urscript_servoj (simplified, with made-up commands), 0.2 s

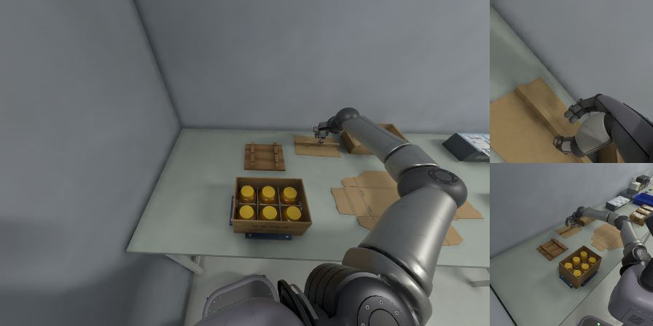R joints 107 74 64 68 -96 -48 22, 549 -514 863, 0 0 -100, 92 -40 0, 31, tips 12 18 104, 20 62 105, 5 62 105, -8 34 55. Torso joints 684. Base. Camera 124 -27 1353, 62 -20 -76, -31 -95 0
servoj([1.8639, 1.2918, 1.1161, 1.1934, -1.6674, -0.8298, 0.3916])
rq_move(155)
set_thumb([0.012, 0.018, 0.104])
set_index([0.020, 0.062, 0.105])
set_middle([0.005, 0.062, 0.105])
set_ring([-0.008, 0.034, 0.055])
set_torso([0.684])
set_base([0.000, 0.000, 0.0000])

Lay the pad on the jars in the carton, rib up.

servoj([1.8242, 1.2840, 1.0940, 1.1853, -1.6592, -0.7711, 0.4040])
rq_move(178)
set_thumb([0.012, 0.021, 0.104])
set_index([0.020, 0.058, 0.105])
set_middle([0.006, 0.058, 0.105])
set_base([0.000, 0.000, 0.0005])
